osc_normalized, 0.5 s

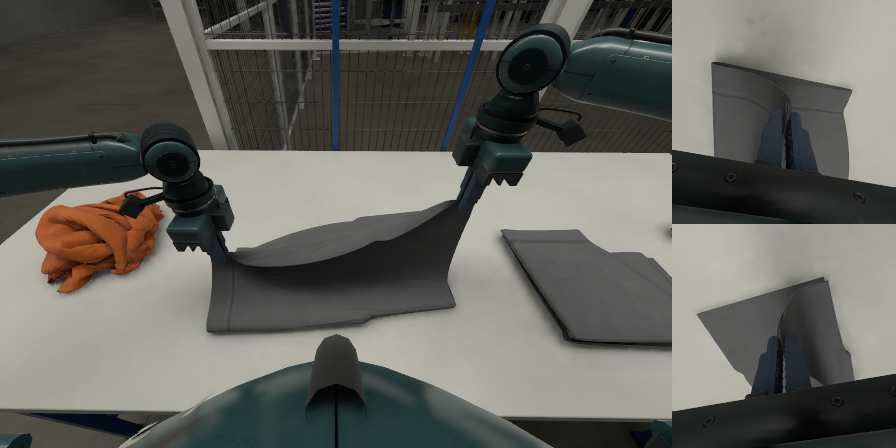R 451 -220 1006, 1 1 -100, -100 1 -1, 5. L 413 216 908, -1 0 -100, 100 -1 -1, 6. Base. Head 0 45. Camera 111 0 1290, 71 0 -71, 0 -100 0

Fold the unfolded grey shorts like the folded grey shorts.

[0.256, 0.009, -0.279, 0.000, 0.000, 0.000, 1.00, 0.097, 0.000, -0.119, 0.000, 0.000, 0.000, 0.93, 0.000, 0.000, 0.000, 0.000, 0.000]
